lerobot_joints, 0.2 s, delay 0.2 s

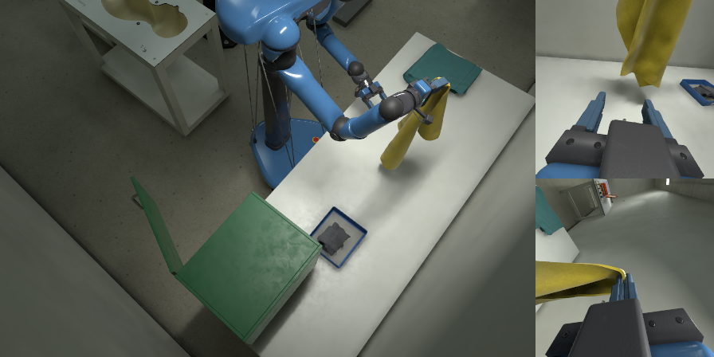R joints 2 52 107 71 -90 -110, 611 -25 1481, 34 93 -12, 4 11 99, 3. L joints -18 -34 123 0 -16 0, 424 104 999, 92 -30 -27, -31 -95 1, 66. Torso joints 757. Base. Camera 708 -1012 2608, -27 29 -92, 78 63 -3
{"right_j1.pos": 2.2, "right_j2.pos": 51.6, "right_j3.pos": 107.4, "right_j4.pos": 71.0, "right_j5.pos": -90.0, "right_j6.pos": -109.9, "right_grip.pos": 3, "left_j1.pos": -17.9, "left_j2.pos": -33.7, "left_j3.pos": 123.4, "left_j4.pos": 0.1, "left_j5.pos": -15.5, "left_j6.pos": 0.3, "left_grip.pos": 70, "t1.pos": 756.7, "forward.pos": 0.0, "left.pos": 0.0, "turn_left.pos": 0.0}

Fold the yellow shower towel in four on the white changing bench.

{"right_j1.pos": 2.2, "right_j2.pos": 51.6, "right_j3.pos": 107.5, "right_j4.pos": 71.0, "right_j5.pos": -90.0, "right_j6.pos": -109.9, "right_grip.pos": 0, "left_j1.pos": -9.3, "left_j2.pos": -31.8, "left_j3.pos": 121.5, "left_j4.pos": 42.4, "left_j5.pos": -18.6, "left_j6.pos": -43.4, "left_grip.pos": 66, "t1.pos": 756.7, "forward.pos": 0.0, "left.pos": -0.1, "turn_left.pos": 0.0}
